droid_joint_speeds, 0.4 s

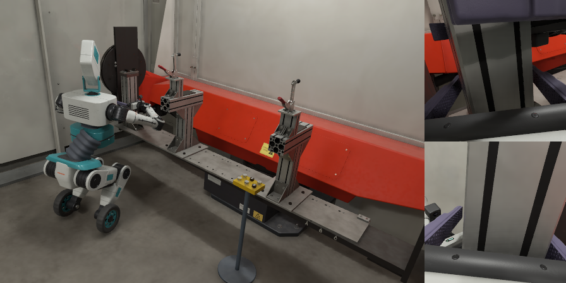R joints 63 26 -67 83 -34 31 -80, 553 116 224, 16 99 1, 99 -16 0, 128. L joints 50 49 -79 107 -66 -20 -53, 577 45 132, 73 -68 2, -68 -73 0, 128. Torso joints 38. Base. Camera -1536 -1503 1043, 85 33 -41, 39 -92 7

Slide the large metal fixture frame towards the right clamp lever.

[0.03, 0.08, -0.11, 0.17, -0.10, -0.45, 0.13, 0.00, -0.01, -0.22, -0.27, 0.38, 0.96, -1.36, -1.11, 0.00, -0.001, -0.001, 0.000, 0.000]
